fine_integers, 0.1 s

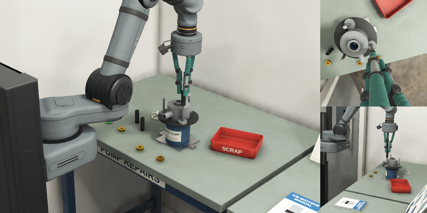R 556 -34 219, 0 0 -100, 46 -89 -1, 14. Base. Camera -686 -1116 912, 66 63 -42, 70 -72 2
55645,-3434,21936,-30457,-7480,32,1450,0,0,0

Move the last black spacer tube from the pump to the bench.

55597,-3418,24294,-30459,-7486,75,1168,3,7,1
